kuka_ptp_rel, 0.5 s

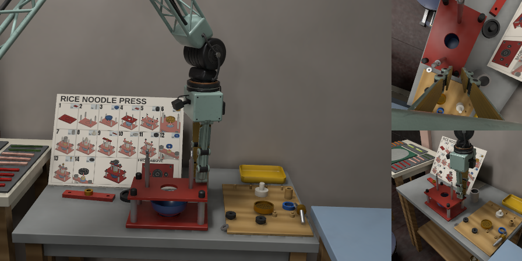R joints -17 36 104 0 40 26, 753 214 880, -1 0 -100, 16 99 0, 29. Torso joints 26. Camera 194 -965 1406, 40 87 -30, 91 -41 3

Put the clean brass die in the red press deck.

PTP_REL {A1 0.84, A2 -0.82, A3 -2.60, A4 0.00, A5 3.32, A6 1.48}
GRIP(70.6)
